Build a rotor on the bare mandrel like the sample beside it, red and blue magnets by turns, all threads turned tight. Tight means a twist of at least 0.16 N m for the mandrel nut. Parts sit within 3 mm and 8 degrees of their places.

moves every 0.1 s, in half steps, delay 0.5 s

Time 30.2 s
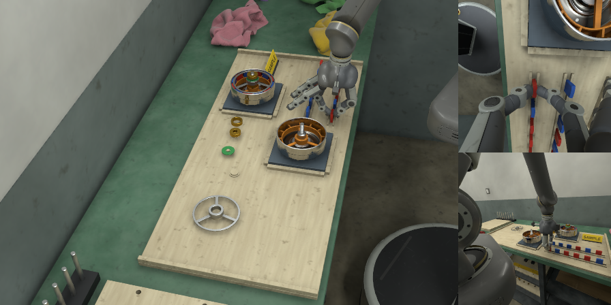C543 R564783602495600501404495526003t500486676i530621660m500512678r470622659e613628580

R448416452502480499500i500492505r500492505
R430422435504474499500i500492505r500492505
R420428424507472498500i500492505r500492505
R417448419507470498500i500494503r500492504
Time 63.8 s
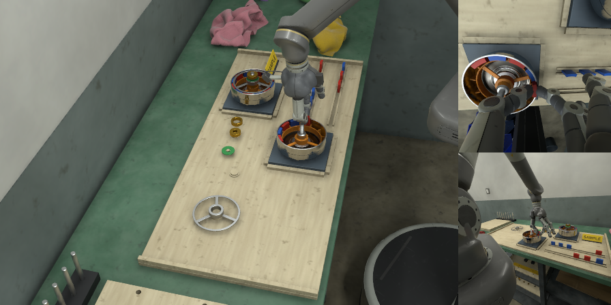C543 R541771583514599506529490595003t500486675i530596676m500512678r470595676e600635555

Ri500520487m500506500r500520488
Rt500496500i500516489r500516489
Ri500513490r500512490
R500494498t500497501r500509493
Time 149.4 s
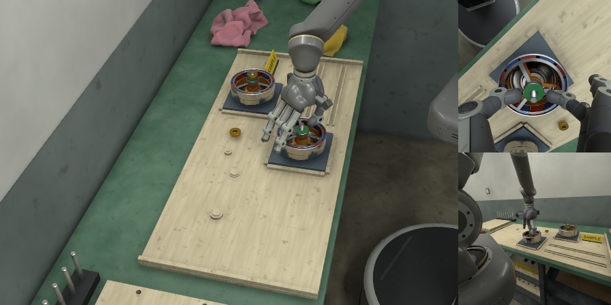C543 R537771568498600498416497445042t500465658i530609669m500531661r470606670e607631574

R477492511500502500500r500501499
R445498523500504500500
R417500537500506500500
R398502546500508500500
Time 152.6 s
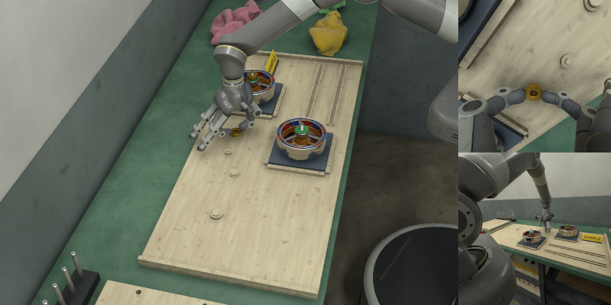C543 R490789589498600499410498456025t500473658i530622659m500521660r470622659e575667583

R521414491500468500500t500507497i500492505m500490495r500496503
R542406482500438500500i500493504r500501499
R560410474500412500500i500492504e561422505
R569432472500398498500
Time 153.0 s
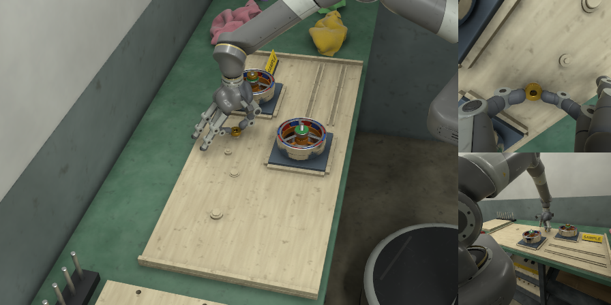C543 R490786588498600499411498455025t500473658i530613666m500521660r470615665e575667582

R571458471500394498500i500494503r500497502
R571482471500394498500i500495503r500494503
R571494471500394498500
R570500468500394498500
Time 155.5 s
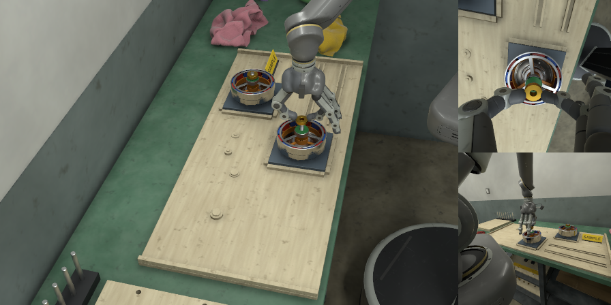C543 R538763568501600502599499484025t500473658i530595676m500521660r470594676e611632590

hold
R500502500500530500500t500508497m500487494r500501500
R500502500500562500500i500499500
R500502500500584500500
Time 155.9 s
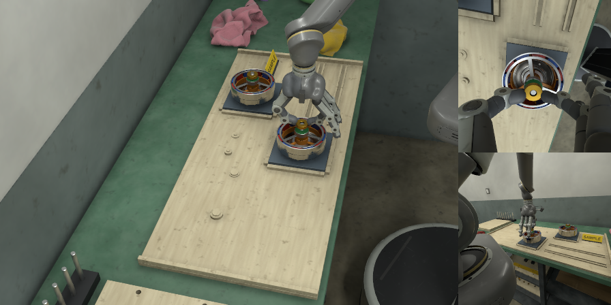C543 R538766568502600502599499484025t500473658i530595676m500521660r470594676e609634590

R500502500498600500500
R502502500500608502500
R501502502500610502500
R503502503500610500500
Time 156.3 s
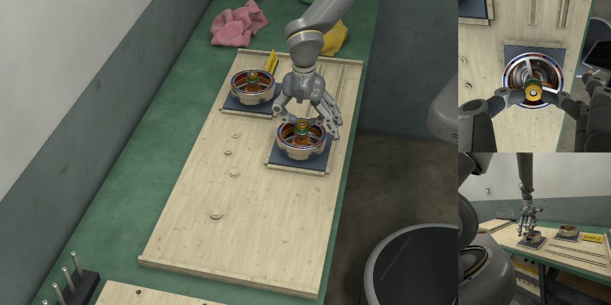C543 R538766568502600502595499469025t500473658i530595676m500521660r470595676e609633590

R503502503500610500500
R503502503500608500500
R506502501500606500500
R506502501502606500500
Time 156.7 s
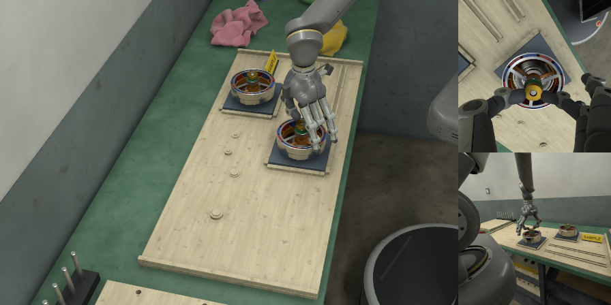C543 R538766567501600500547500412025t500473659i530594676m500521660r470595676e609632585

R506502501502606500500
R508502502500608500500
R508502500500610500500
R506502500500608500500
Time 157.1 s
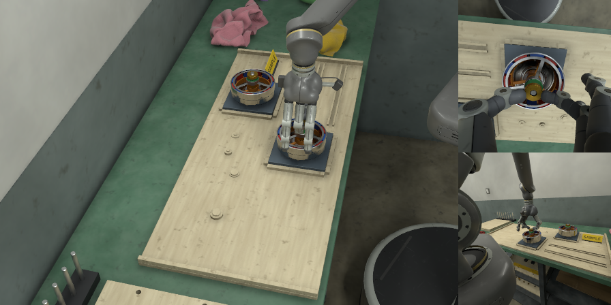C543 R537766567500600499467500406025t500473659i530594676m500521660r470595676e609630579

R506502500498608500500e498498467
R507502498498610500500
R507502498500610498500
R507502498500608498500
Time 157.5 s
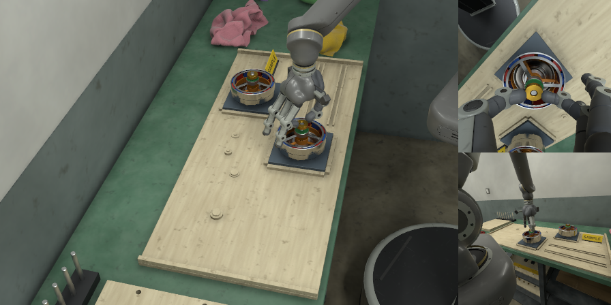C543 R537766568499600500408500460025t500474659i530594676m500522660r470595676e610629573

R507502498500608498500
R505502497498610500500
R505502497498610500500
R505502497500608500500
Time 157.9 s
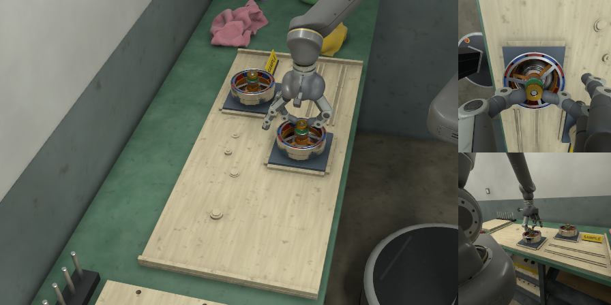C543 R537766568499600500409499541025t500474659i530594676m500522660r470595676e610629566

R505502497500608500500
R505502497500610500500
R503502497499610498500
R503502497499612498500
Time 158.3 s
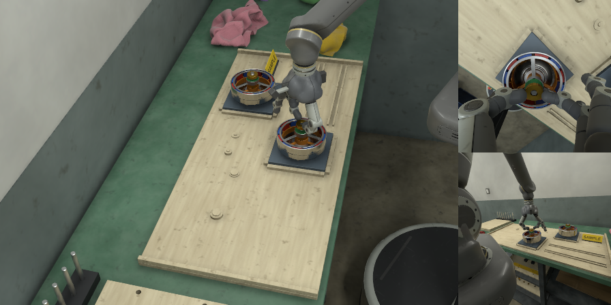C543 R538766568499600500469500595025t500474659i530594676m500522660r470595676e609629560

R503502497500614500500
R503504497500614500500
R503504497500614500500
R500502498500614500500
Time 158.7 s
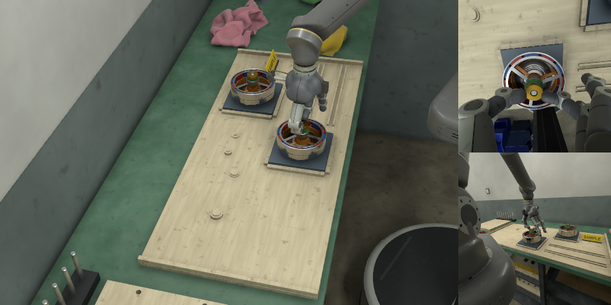C543 R538766568499600500549500587025t500474659i530594676m500522660r470595676e609630553

R500504498500600498500e495520447
R502504499500578498500e493530436
R502502500500546500500e494524449
R502502500500518500500
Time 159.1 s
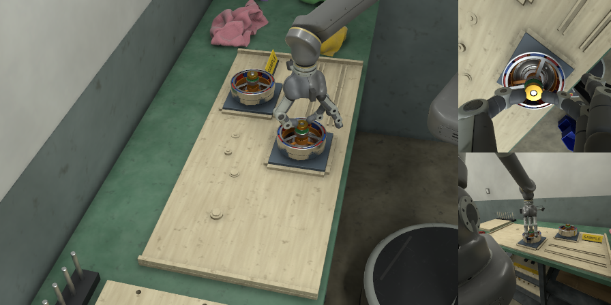C543 R538766568500600500596500529025t500474659i530594676m500521660r470595676e608631545

hold
hold
R500500500500500500500
hold
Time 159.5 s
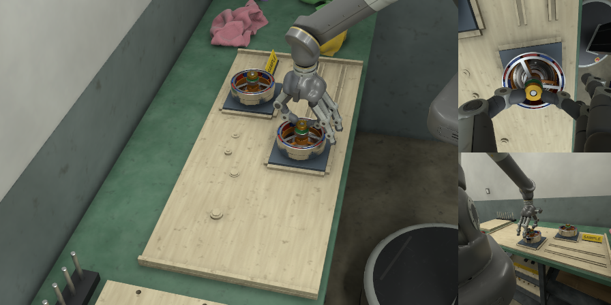C543 R538766568500600500588500453025t500473659i530594676m500521660r470595676e608636534

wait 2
R500502500500496500500t500506497m500490495
R502502500500488500500t500502499m500497499e496506493
R501502502500470498500t500499500m500501500e496506493
R500502500500450498500t500497500m500503500
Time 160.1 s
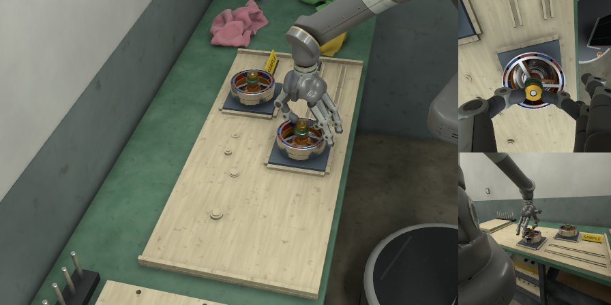C543 R538766568499600500586501449024t500473659i530594676m500521660r470595676e608637531

R500502500500422500500t500496500m500504500
R500500502500398500500t500496500m500504500
R500498502500386500500i500502499m500504500r500502499
R498498500498386500500t500500499i500514493r500515492
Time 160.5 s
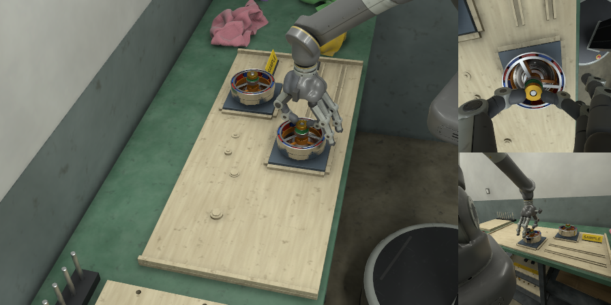C543 R538766568500600500590500456025t500473659i530594676m500521660r470595676e607637530

R498498500498386500500i500517491r500517491
R498498501500386502500t500502500i500520488r500516490
R500500502500386502500i500517488r500514490
R500500500500386500500t500501500i500512491r500512490
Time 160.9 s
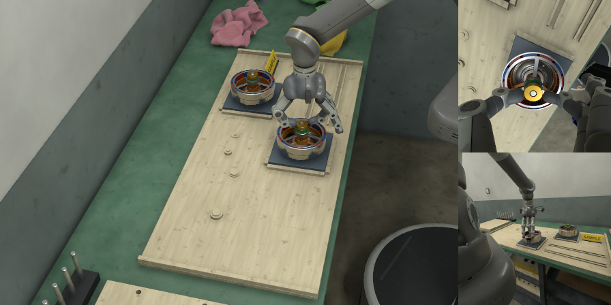C543 R538767568500600501598500519032t500469659i530594676m500525660r470595676e607635536

R500500500500388500500i500508494r500509492
R500498500500392500500r500505495
R500498500500392500500
R500500500500392500500r500502499
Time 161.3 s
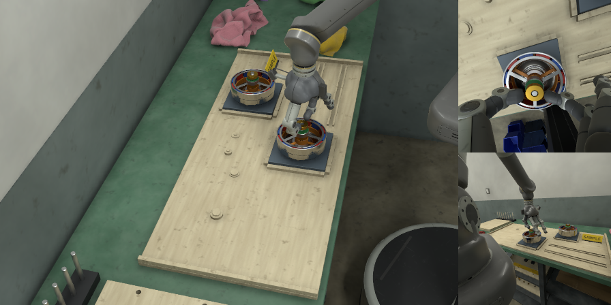C543 R538767568500600500547500588034t500470658i530614665m500527660r470613667e608631546

R500500502500392500500
R500500502500392500500
R502500500500392500500
R502500500500392498500
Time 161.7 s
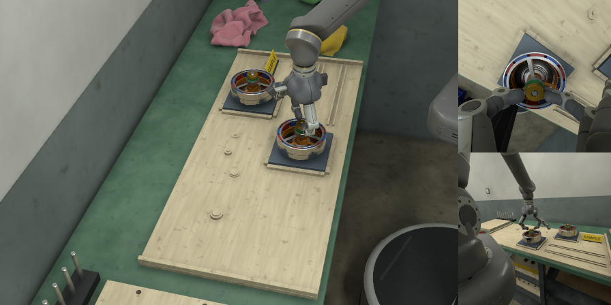C543 R538766568500600500463500593033t500471658i530624657m500527660r470623657e609630555

R500498500500392498500
R500500500500392500500e501500521
R500500500500394500500
R500500500500392500500
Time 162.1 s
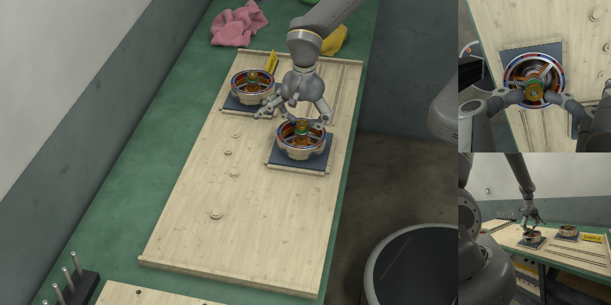C543 R537767568499600500410499544033t500471658i530624657m500527660r470625656e609629562

R500500502498392500500
R500500500500392500500
R500500500500392500500
R500500500500392500500
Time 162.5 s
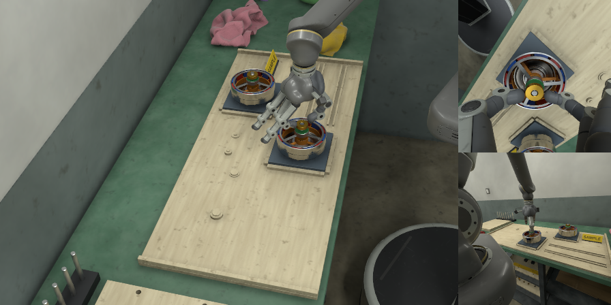C543 R538767568500600500412500453033t500471658i530624657m500527660r470625657e609629567

R500500502500392500500
R502500500500392500500
R500500498500392500500
R500500500500392500500e499506522
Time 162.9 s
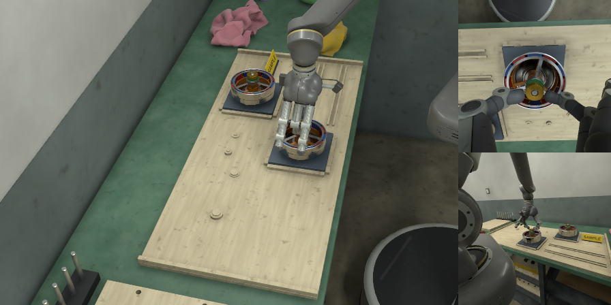C543 R537766568500600500476500403033t500471658i530624657m500527660r470625657e609629574

R500500502500396500500
R500500500500410500500e500510533
R500500500500430500500
R500500500500460500500
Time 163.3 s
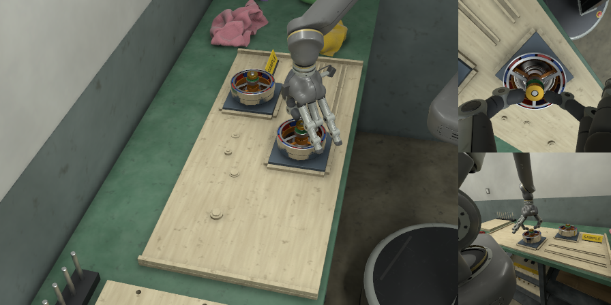C543 R538766568500600500557500418033t500471658i530624657m500527660r470625657e610630580

hold
hold
hold
Rt500504500m500495500
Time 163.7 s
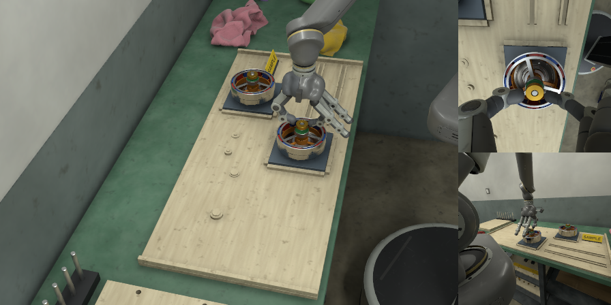C543 R537766568500600500597500477033t500471658i530624657m500527660r470625657e609632587

Rt500512500m500488500
Rt500502499m500497498r500499501
Rt500501498i500497502m500496497r500497503
R500502500500504500500t500502497i500495504m500495496r500495505
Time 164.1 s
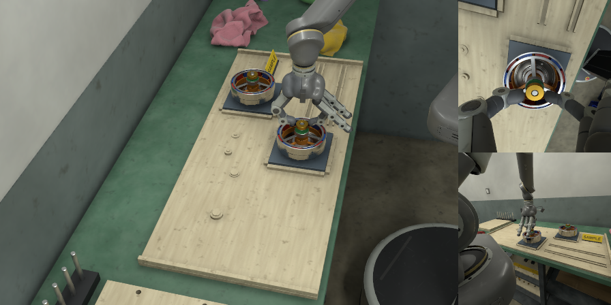C543 R537767568500600500599500489033t500471658i530624657m500527660r470625657e609633589

R500500500500528500500t500504498i500493506m500493497r500493506
R500498500500558500500i500492506m500492497r500493505
R500500500500584500500t500505498i500492506m500491497r500495504
R500500500500602500500t500506498i500492506r500497502
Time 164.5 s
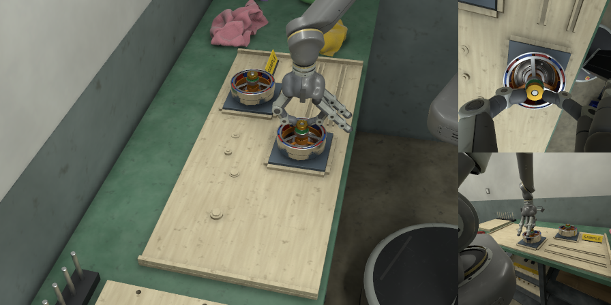C543 R537766568500600500599500488026t500474658i530624657m500524661r470624657e610633588

R500500500500608500500i500492505m500490496r500499500
R500500500500608500500t500507497i500492505m500489495r500499501
R500500500500608500500
R500500500500608500500t500508497i500493504m500488495r500501499
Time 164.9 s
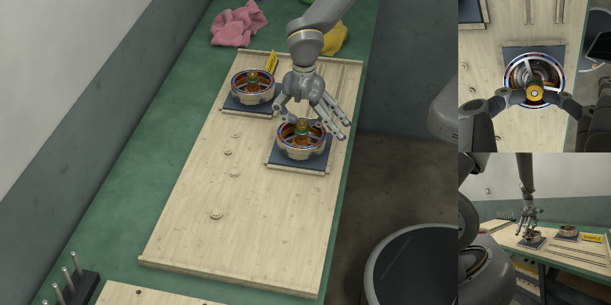C543 R538767568500600500591500458026t500474658i530615664m500523660r470614666e609632587

R500500500500608500500
R500500500500608500500i500494503r500499500
R500500500500608500500i500495502
R500500500500608500500
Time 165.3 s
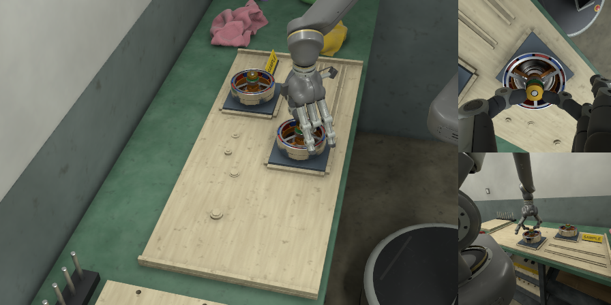C543 R537767568500600500531500405026t500474658i530606671m500523660r470608670e610631580

R500500500500608500500i500496502m500487494
R500500500500608500500
R500500500500608500500e498498467
R500500500500608500500
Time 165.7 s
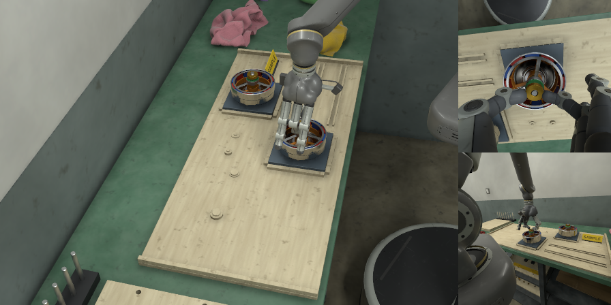C543 R537767568500600500450500413026t500475658i530599674m500523661r470604673e609630574

R500500500500608500500
R500500500500608502500
R500500500500608502500
R500502500500608500500
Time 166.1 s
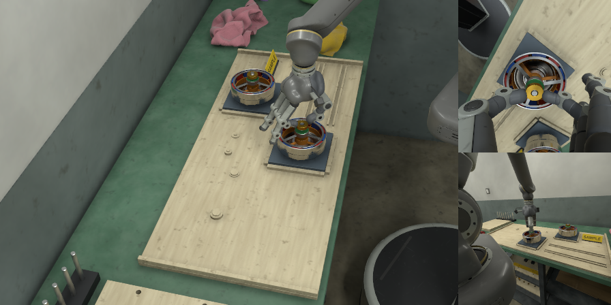C543 R537767568500600500402500479026t500474658i530595676m500523661r470602674e609629568

R500502500500608498500
R500500500500608500500
R500502500502608500500
R500502500500610500500
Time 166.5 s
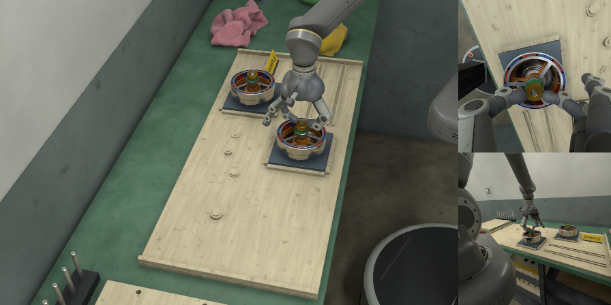C543 R538767568500600500419500559026t500474658i530595677m500523661r470602674e609629562

R500502500500612500500
R500502500500614498500
R500502500500614498500e495512453
R500502500500614500500
